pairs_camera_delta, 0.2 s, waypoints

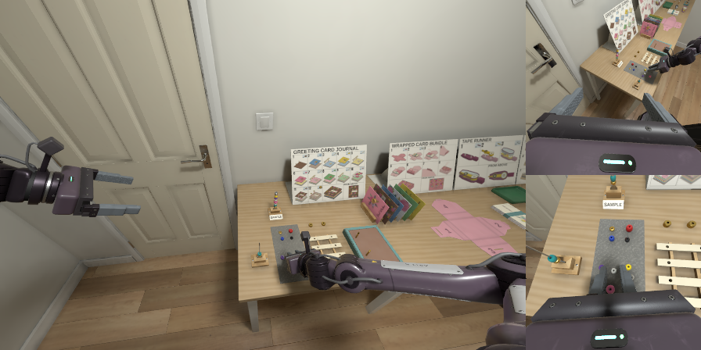R 118 306 675, -18 21 96, 96 -16 21, 22. L -335 47 442, 62 18 77, 59 55 -60, 110. Base. Camera 735, 0 -78 -63

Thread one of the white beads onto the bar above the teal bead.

R: position x=+39 y=+14 z=+19 rotation rx=-0.3 ry=+4.1 rz=+2.9 | L: position x=+0 y=+0 z=+0 rotation rx=+0.1 ry=-0.1 rz=+0.0 | base forward=+0 left=+0 turn_left=+0.0
